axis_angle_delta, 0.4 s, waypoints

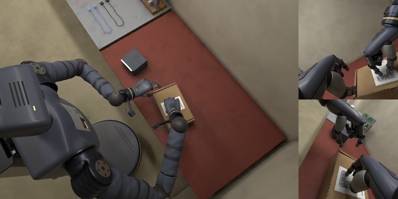R 488 -122 88, 9 15 -98, 43 89 18, 4, tips 10 31 125, 16 56 126, 6 44 74, -10 40 66, -21 39 60. L 480 -22 137, 55 -17 -82, -82 4 -57, 30, tips 15 -16 125, 15 -78 125, 6 -44 74, -10 -41 66, -21 -39 59. Base. Camera 262 -318 1115, 16 27 -95, 80 -60 -4

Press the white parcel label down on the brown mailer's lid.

right position: -1.6 -2.2 5.5; rotation: 0.13 0.83 -0.55 1.2; gripper: 1.3; thumb: 0.6 -0.2 0.0; index: -0.1 0.7 0.0; middle: 0.0 0.0 0.0; ring: 0.0 0.0 -0.1; little: 0.0 0.0 0.0
left position: 2.0 3.7 0.8; rotation: 0.84 -0.10 -0.54 0.4; gripper: 3.8; thumb: 0.0 0.7 0.0; index: -0.1 -0.6 0.0; middle: 0.0 0.1 0.0; ring: 0.0 0.0 -0.1; little: 0.0 0.0 0.0
base: 0.0 0.0 0.0
